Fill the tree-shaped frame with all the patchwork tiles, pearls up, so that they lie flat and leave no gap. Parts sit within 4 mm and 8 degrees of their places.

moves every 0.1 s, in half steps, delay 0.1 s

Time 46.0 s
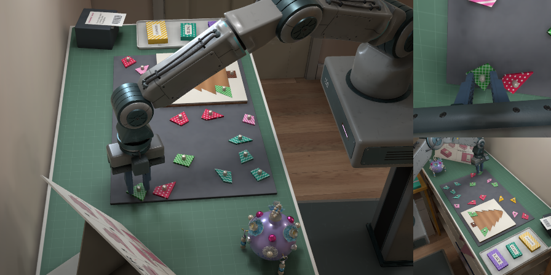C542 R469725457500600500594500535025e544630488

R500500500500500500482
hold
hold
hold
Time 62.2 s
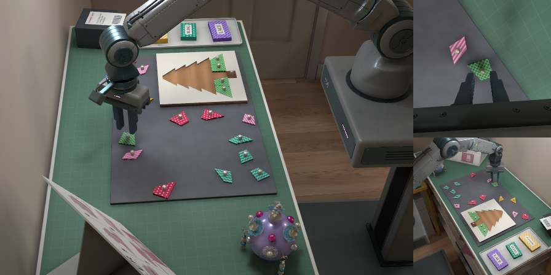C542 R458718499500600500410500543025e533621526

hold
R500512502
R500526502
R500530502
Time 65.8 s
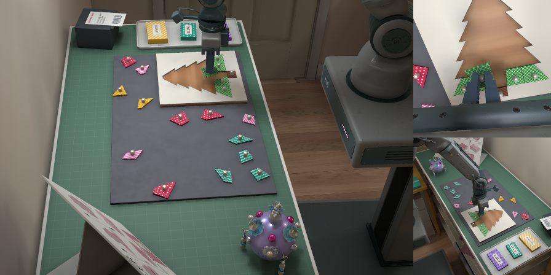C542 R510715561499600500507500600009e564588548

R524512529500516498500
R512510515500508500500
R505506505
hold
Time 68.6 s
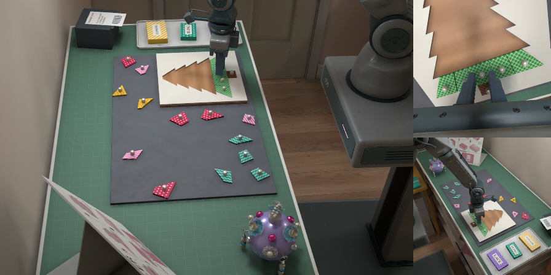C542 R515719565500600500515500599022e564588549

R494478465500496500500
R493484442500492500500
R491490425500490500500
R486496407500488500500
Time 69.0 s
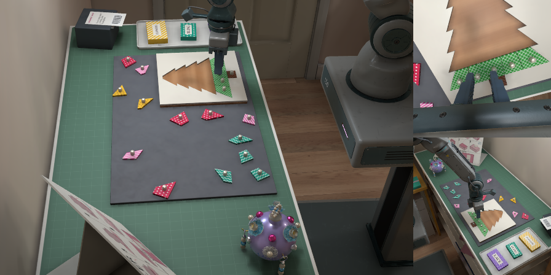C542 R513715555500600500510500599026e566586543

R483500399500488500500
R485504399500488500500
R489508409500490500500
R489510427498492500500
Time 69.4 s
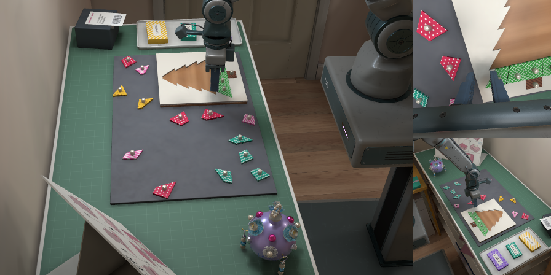C542 R510715534500600500502500600026e564587534

R491512447498494500500
R496512468500496500500
R498508482500498500500
hold
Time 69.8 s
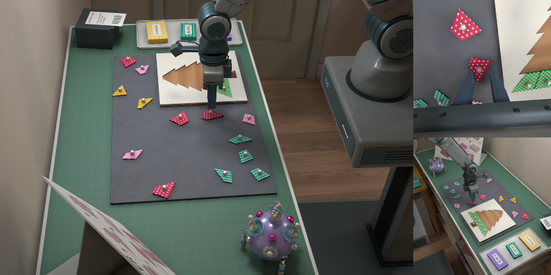C542 R508717524500600500498500600026e562589530

R500502500
hold
R500500500
R500502500
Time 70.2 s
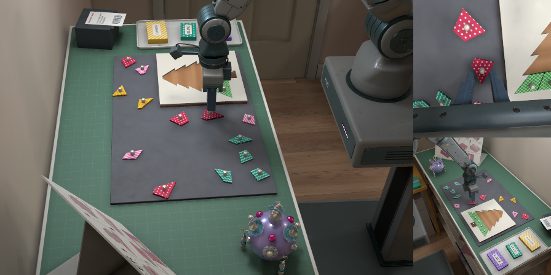C542 R508718524500600500498500600026e561589530

R498512500
R498524500
R498528500
R500524500
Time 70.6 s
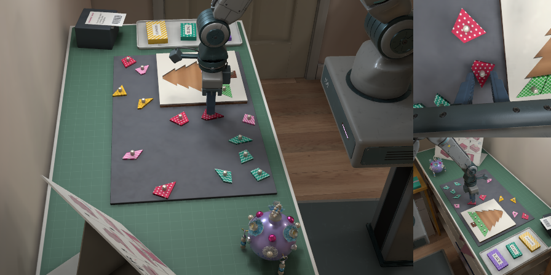C542 R508722523500600500498500600026e558591530

R500516500
R500510500
hold
R500502502
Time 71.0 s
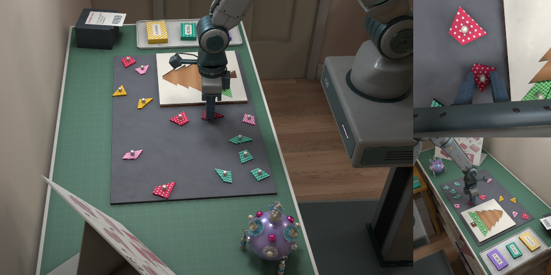C542 R508724523500600500498500600026e557593530

R500500502500498500482
R500500500
hold
R500500500500502500497
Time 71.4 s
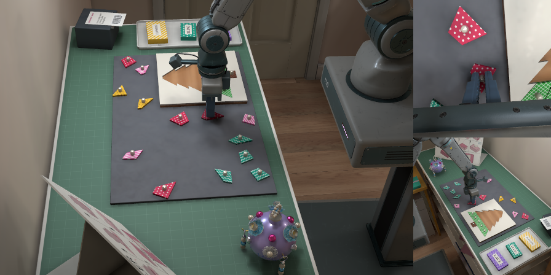C542 R508724523500600500497500600009e557593530

R500500500500502500497
R500500500500500500497
hold
hold
R500490500
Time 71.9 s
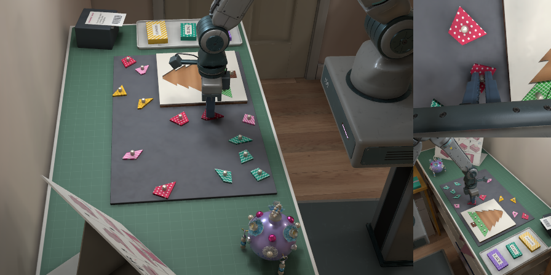C542 R508725523500600500497500600009e557593530

R500480500
R500470502500502502500
R501464506500506500500
R500464518500518500500
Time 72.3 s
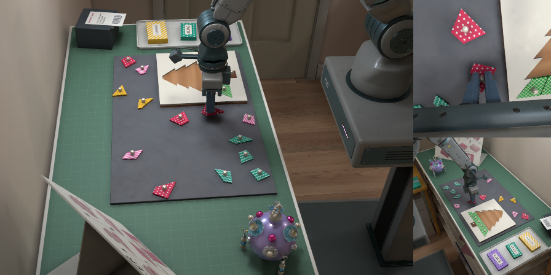C542 R508719524500600500499500600009e561590530

R498468532500532500500
R497478553500550500500
R497488569500568500500
R496500579500578500500
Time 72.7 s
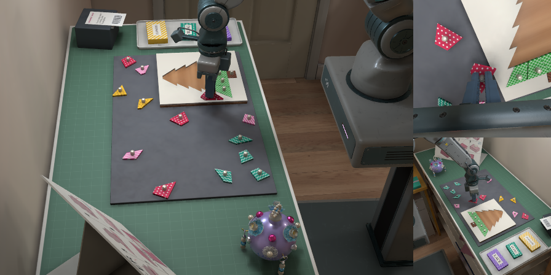C542 R507714535500600500534500594009e564587533

R498506579500578500500
R498510567500566500500
R498514551500548500500
R500512530502530500500
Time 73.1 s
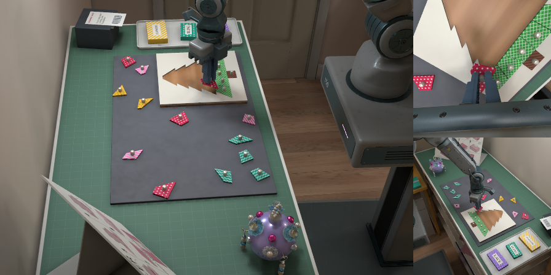C542 R507716550500600500576500565009e561589535

R500510514502516500500
R500506504
hold
hold
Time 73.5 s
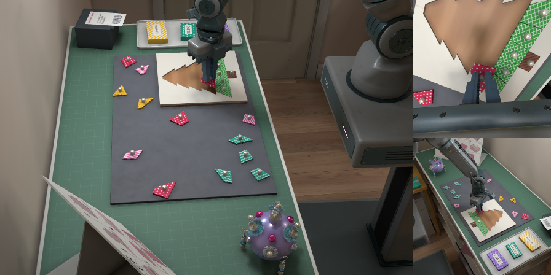C542 R507717551500600500579500561009e560590535

hold
R500506500
R500514500500498500500
R500518500
R500518500
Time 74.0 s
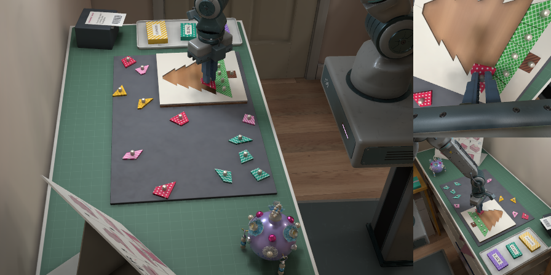C542 R507719551500600500579500562009e558591536

R500514500
R500510500
R502508498
R503506496
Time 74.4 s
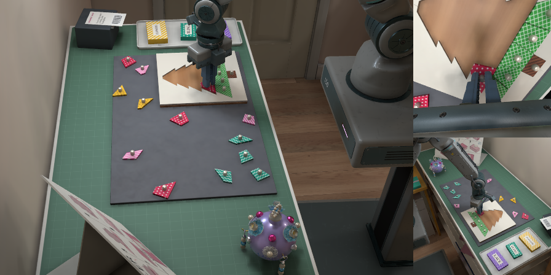C542 R507722551500600500579500562009e557592536

R503502496
R502500498
hold
hold
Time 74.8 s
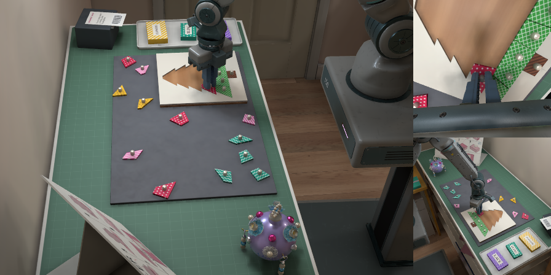C542 R507723550500600500579500562009e557592535

R500500500498500500511
hold
R500500500500500500500
hold
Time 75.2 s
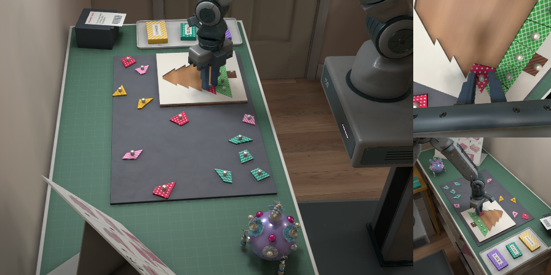C542 R508723550500600499579500562020e557592536

R500500500
hold
hold
hold
R500492500
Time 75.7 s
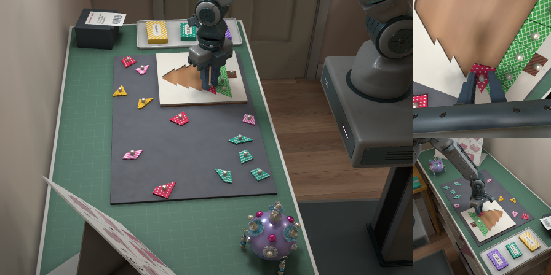C542 R508723550500600500579500562020e557592536

R500484500
R500476498
R499474492500500500505
R493474477
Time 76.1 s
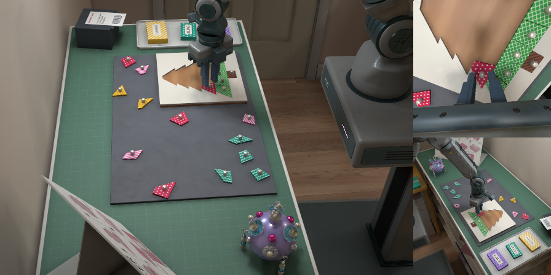C542 R507718550500600500579500562025e560590535

R489476457
R481484430
R476492408
R470498389
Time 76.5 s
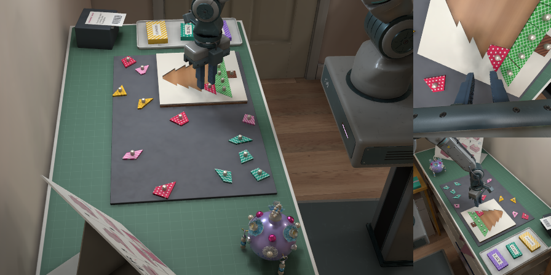C542 R503714533500600500579500562025e561590528

R468500375
R467500369
R466500371
R466500371
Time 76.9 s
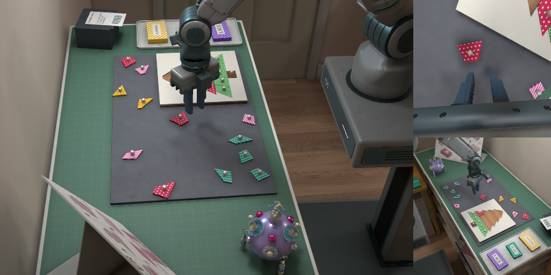C542 R496714508500600500579500562025e559594514

R466500371
R466500371
R468500371
R469504379
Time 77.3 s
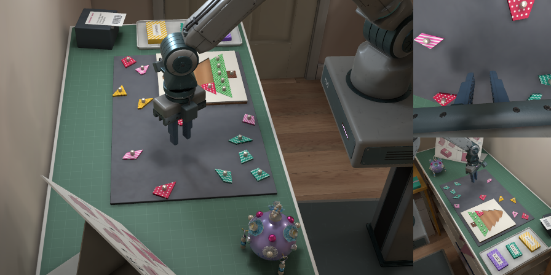C542 R489714480501600500579500562025e556603501

R472506389500500502500
R477510412
R484512436
R489512461
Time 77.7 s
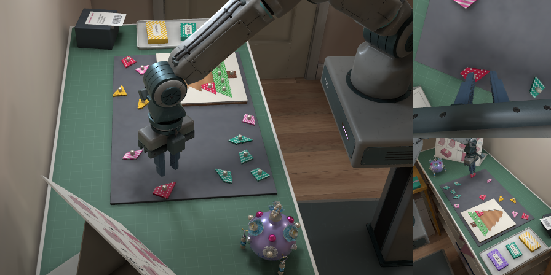C542 R483717459500600500579500562025e553613491

R494508481
R497504492
hold
hold
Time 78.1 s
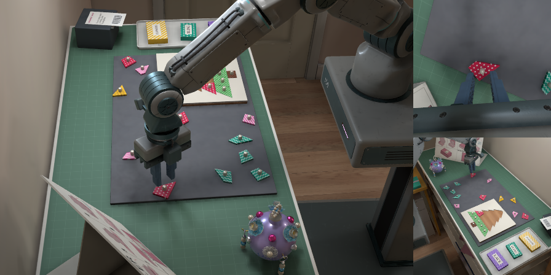C542 R483718458500600500579500562025e552615489

hold
R500512502
R500526502
R500530502
R500524500
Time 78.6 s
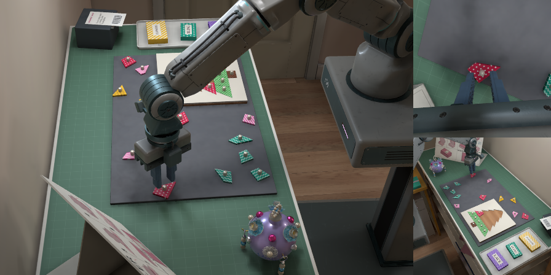C542 R483721458500600500579500562025e551617489

R500516500
R500512500
hold
hold
